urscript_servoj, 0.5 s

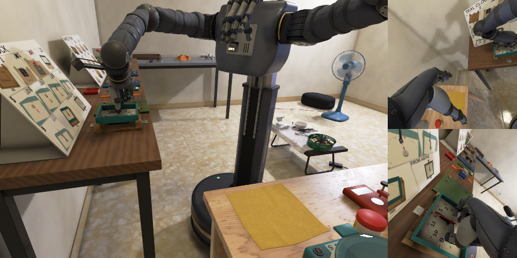R joints 96 5 -123 51 -74 105 -17, 593 -163 907, 0 0 -100, -55 -84 0, 12, tips 17 28 106, 18 66 108, 7 44 73, -10 41 64, -22 40 57. L joints 105 52 -67 134 84 -103 79, 406 166 1152, 0 0 -100, -100 0 0, 96, tips 15 12 123, 21 -106 124, 4 -106 125, -13 -107 122, -28 -104 102. Torso joints 680. Base. Camera 962 519 1166, -68 -61 -40, -68 74 2
servoj([1.6748, 0.0909, -2.1545, 0.8930, -1.2947, 1.8266, -0.2930]) # right
rq_move(224) # right
set_thumb([0.017, 0.028, 0.106]) # right
set_index([0.018, 0.066, 0.108]) # right
set_middle([0.007, 0.044, 0.073]) # right
set_ring([-0.010, 0.041, 0.064]) # right
set_little([-0.022, 0.040, 0.057]) # right
servoj([1.8366, 0.9070, -1.1720, 2.3360, 1.4667, -1.7970, 1.3708]) # left
rq_move(0) # left
set_thumb([0.015, 0.012, 0.123]) # left
set_index([0.021, -0.106, 0.124]) # left
set_middle([0.004, -0.106, 0.125]) # left
set_ring([-0.013, -0.107, 0.122]) # left
set_little([-0.028, -0.104, 0.102]) # left
set_torso([0.680])
set_base([0.000, 0.000, 0.0000])

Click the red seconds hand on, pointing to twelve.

servoj([1.8127, 0.1210, -2.1435, 1.0251, -1.2122, 1.8896, -0.2358]) # right
set_ring([-0.010, 0.041, 0.065]) # right
set_little([-0.021, 0.040, 0.060]) # right
servoj([1.8366, 0.9066, -1.1722, 2.3368, 1.4664, -1.7971, 1.3718]) # left
set_base([0.000, 0.000, -0.0001])
